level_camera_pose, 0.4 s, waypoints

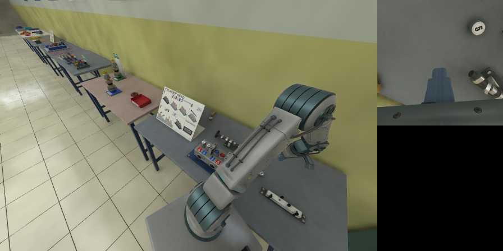R 532 642 381, -2 98 20, -100 0 -9, 0. Base. Head -29 45. Camera 779, 0 70 71, 100 0 0
R633661345498598520400500491000 B500500500 E500500

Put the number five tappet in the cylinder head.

R630663344498598517401500488040
